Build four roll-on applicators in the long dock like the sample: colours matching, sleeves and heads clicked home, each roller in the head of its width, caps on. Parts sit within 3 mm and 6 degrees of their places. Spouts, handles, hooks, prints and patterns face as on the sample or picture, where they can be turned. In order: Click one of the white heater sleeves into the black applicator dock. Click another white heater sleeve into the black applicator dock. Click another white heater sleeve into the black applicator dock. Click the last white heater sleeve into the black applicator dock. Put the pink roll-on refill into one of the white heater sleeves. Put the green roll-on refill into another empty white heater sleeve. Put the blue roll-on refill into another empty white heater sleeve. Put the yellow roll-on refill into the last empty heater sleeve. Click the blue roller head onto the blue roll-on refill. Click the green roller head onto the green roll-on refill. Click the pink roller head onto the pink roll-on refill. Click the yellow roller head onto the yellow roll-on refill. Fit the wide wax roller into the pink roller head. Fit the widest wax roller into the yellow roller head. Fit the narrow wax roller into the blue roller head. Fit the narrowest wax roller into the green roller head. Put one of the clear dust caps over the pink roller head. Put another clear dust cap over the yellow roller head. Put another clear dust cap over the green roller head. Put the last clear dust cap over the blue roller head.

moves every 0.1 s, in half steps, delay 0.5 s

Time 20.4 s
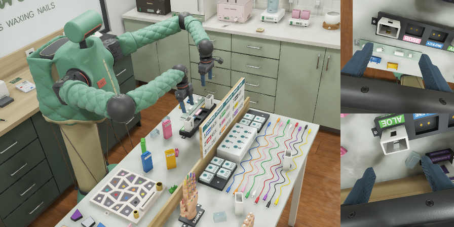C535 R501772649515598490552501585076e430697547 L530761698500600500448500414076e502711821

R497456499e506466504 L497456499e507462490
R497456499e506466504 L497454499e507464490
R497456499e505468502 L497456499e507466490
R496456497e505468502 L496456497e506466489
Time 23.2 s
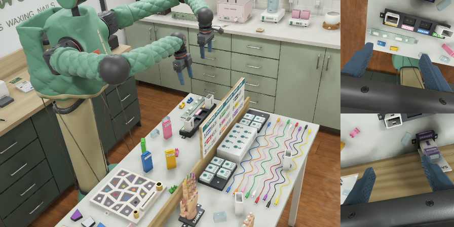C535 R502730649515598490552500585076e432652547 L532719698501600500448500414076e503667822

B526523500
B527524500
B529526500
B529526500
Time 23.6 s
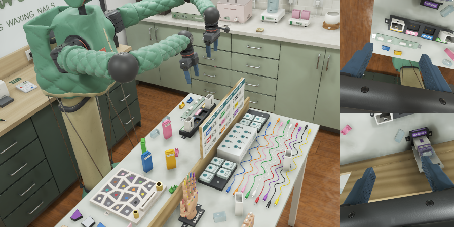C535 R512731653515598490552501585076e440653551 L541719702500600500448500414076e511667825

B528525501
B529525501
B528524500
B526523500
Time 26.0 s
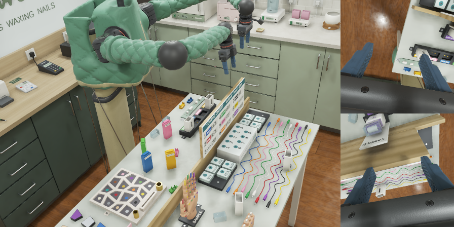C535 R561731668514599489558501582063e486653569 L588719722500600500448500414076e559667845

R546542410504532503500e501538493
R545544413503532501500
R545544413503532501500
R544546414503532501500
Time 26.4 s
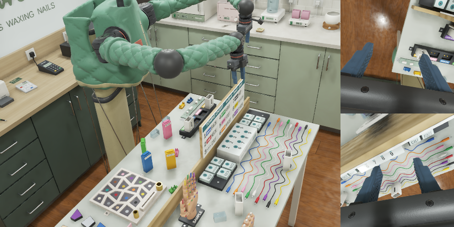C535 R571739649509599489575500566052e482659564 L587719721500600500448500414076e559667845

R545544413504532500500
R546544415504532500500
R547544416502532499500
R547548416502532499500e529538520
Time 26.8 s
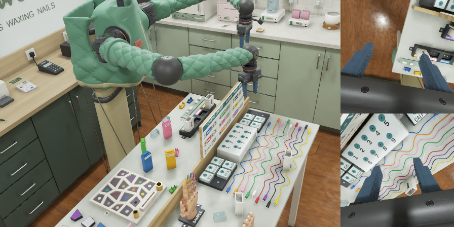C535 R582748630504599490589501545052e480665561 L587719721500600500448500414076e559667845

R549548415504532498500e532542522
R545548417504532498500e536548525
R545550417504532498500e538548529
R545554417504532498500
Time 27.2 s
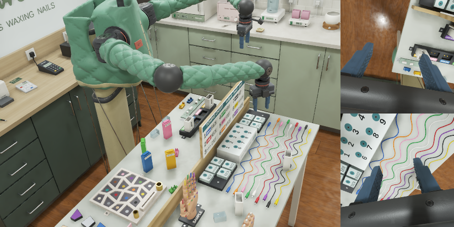C535 R593759611501600493597501523052e480673560 L587719721500600500448500414076e559667845

R547552421504530498500
R544554424504528498500
R538556434503526496500
R530552446501522497500
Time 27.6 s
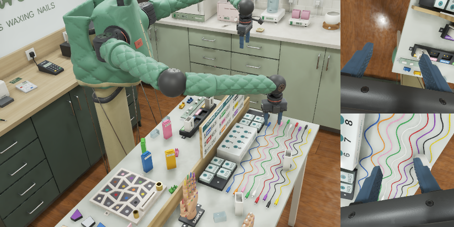C535 R603770593499600496600501499052e484679562 L587719721500600500448500414076e559666845

R518540467499512498500
R508528483499506498500
R502512495
hold
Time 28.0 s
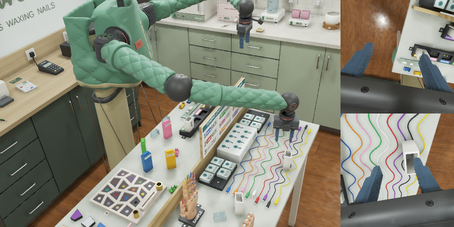C535 R613782576499600500597501477052e490689568 L587719721500600500448500414076e559667845

R496496502500500500500
hold
R498500501
R498512501
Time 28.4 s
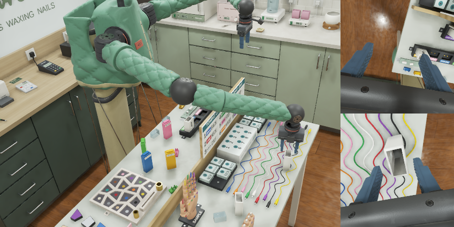C535 R617791569500600500595500468052e494696573 L587719721500600500448500414076e559667845

R496524502
R496532502
R496532502
R496526502
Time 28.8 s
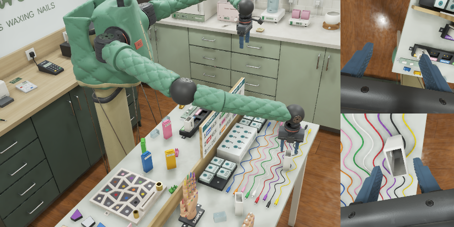C535 R617791569500600500595500468052e494697573 L587719721500600500448500414076e559667845

R496518502
R496508502
hold
hold
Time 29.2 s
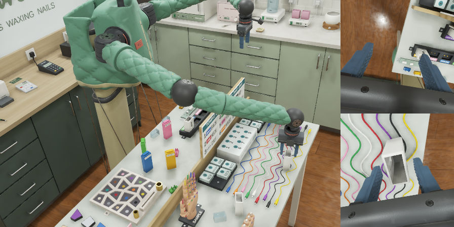C535 R617797570499600500595501468052e495700574 L587719721500600500448500414076e559667845

hold
hold
R498496501500500500460
R498496501500500500460
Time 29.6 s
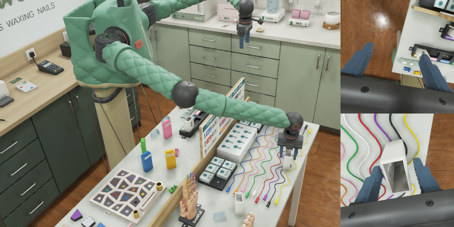C535 R617801570500600500595500468052e496703575 L587719721500600500448500414076e559667845

R496496500499500498460
R496496500499500498460
R496496500500500500500
hold
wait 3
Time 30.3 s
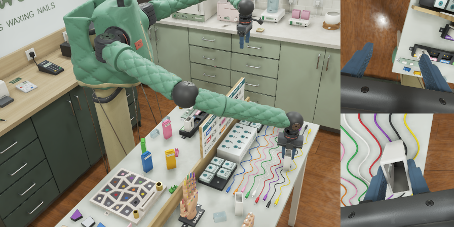C535 R617801570500600500595500468033e496703575 L587719721500600500448500414076e559667845

hold
R496474502
R494448505
R486420513
R477406522500502500500
R470398534e489450485
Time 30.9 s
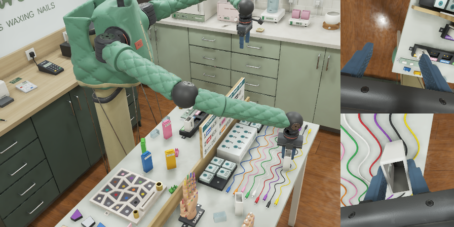C535 R617801570500600500595500468033e496703575 L587719721500600500448500414076e559667845

R463400544500502500500e483450483
R456410552501502502500e484456485
R450414559501504502500
R447422562
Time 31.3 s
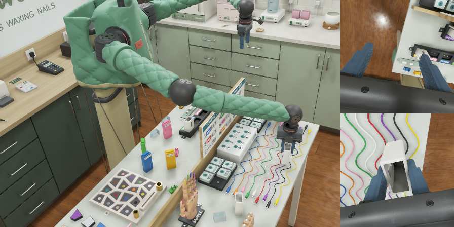C535 R616790572500600500595500468033e493697572 L587719721500600500448500414076e559667845

R445424567500504500500
R441430572
R439432573503504501500
R437438573503506501500
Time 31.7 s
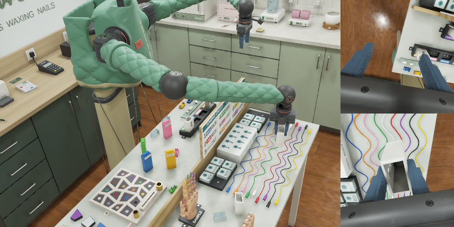C535 R607770582500600500594500467033e485684564 L587719721500600500448500414076e559667845

R438440575e489472496
R437444578501504502500e499472503
R435444579501504502500e496474502
R433448580501506502500
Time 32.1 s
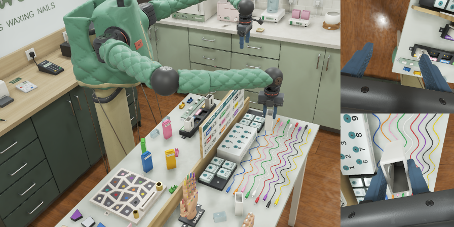C535 R596755596501600499593499464033e477674558 L587719721500600500448500414076e559667845

R435450579
R434452581500504500500
R432454582500504500500e506476508
R431456583501504502500
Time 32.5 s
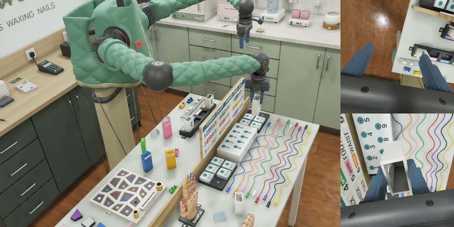C535 R583743612500600500592500461033e471667555 L587719721500600500448500414076e559667845

R431462583501506502500
R431470585
R428476587501504502500e521484517
R428486587501506502500e527486520
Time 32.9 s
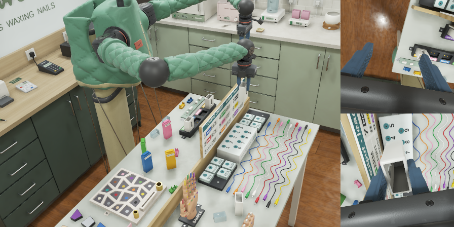C535 R569733628501600500591499458033e467661554 L587719721500600500448500414076e559667845

R428496587500506500500e529490520
R432512580500504500500e534500522
R434526577502504499500e537508523
R443540568e540516523
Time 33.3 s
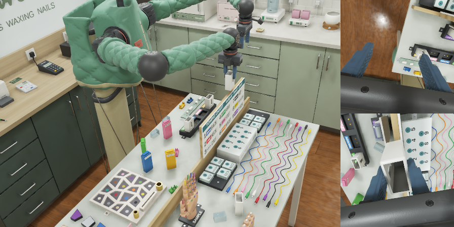C535 R555726646500600500589500455033e467656555 L587719721500600500448500414076e559667845

R449552561501504502500
R453570555
R456584547500502500500
R463594539502502499500e543554522
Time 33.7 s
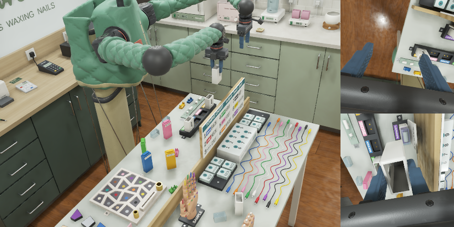C535 R540727664500600499587499452033e472652558 L587719721500600500448500414076e559667845

R469596532
R476600524500502500500 L495496498
R480606518
R485604511e527572516
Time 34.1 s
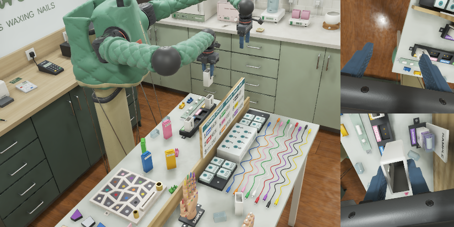C535 R530741676500600500586500449033e480656563 L587719721500600500448500414076e559667845

R488600508e523566516
R492590506e519562513
R495574503e513552509
R496554502e508540507
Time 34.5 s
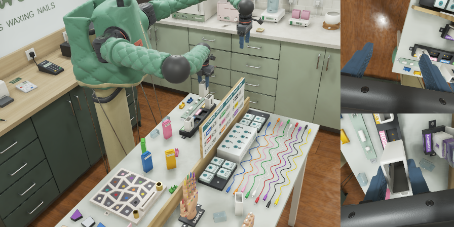C535 R524762683500600500586500448033e489668568 L587719721500600500448500414076e559667845

R496542500e504536503
R497516499e504512503
hold
hold
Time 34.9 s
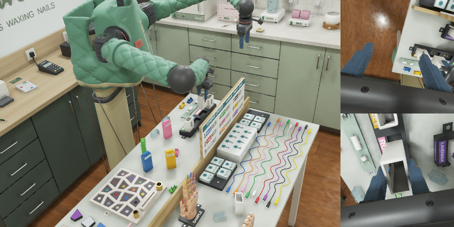C535 R523783685499600500586500448033e494682571 L587719721500600500448500414076e559666845

hold
R497502499
R498508501
R498510501
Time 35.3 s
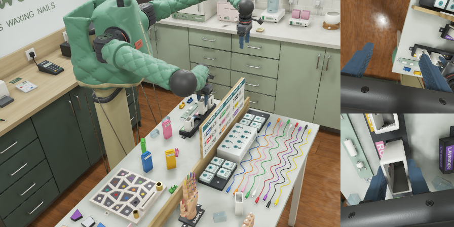C535 R523791685500600500586500448033e495687573 L587720721500600500448500414076e559667845

R497512499
R497516499
R496520500
R496524500
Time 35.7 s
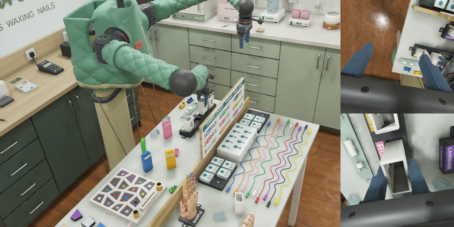C535 R523792685500600500586500448033e495687573 L587719721500600500448500414076e559668845

R497524499
R497526499
R497528499
R497530499
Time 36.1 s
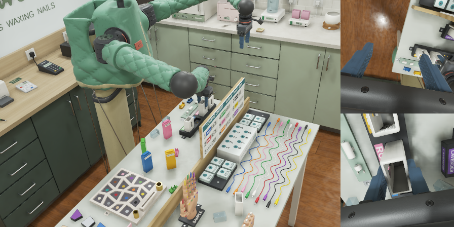C535 R523795685500600500586500448033e496690573 L587719721500600500448500414076e559668845

R497528499
R497512499e504504505
R497496499
R497492499
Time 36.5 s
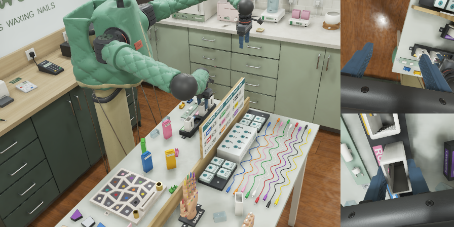C535 R523798685500600500586500448033e496692573 L587719721500600500448500414076e559667845

hold
hold
hold
R497492499500500500518
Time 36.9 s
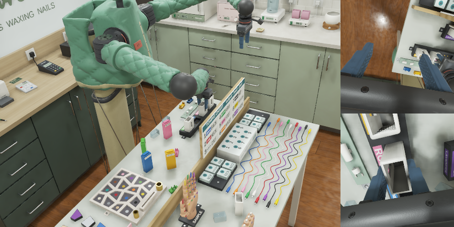C535 R523798685500600500586500448033e496692574 L587720721500600500448500414076e559668844

hold
hold
R497496499
R497494499
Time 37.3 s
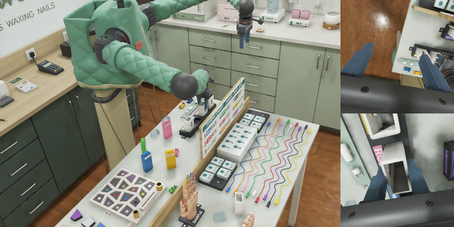C535 R523798685500600500586500448033e496692574 L587719721500600500448500414076e559668845

R497478499
R497458499
R497440499
R496434500e495462494 Le507506490
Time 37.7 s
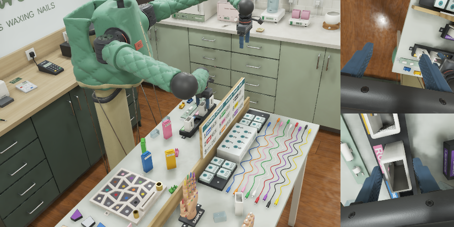C535 R523797685500600500586500448051e496691573 L587719721500600500448500414076e559668845

R496446500e496466497
R497464499
R497482499
hold
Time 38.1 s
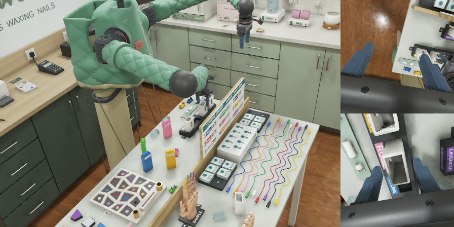C535 R523791685500600500586500448051e495689573 L587719721500600500448500414076e559668845

hold
hold
hold
hold
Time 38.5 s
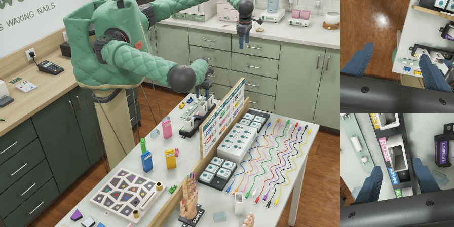C535 R523782685500600500586500448051e494681572 L587719722500600500448500414076e559668845

hold
hold
R497500499
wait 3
B500499500
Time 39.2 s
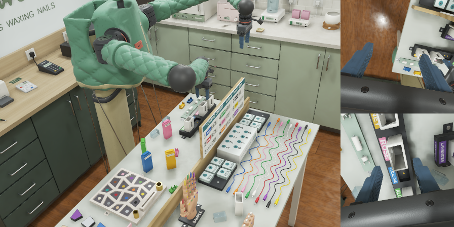C535 R523781685500600500586500448051e494681572 L587719721500600500448500414076e559668845

B499496500
B498491500
B497485500
B496480500
B494475501
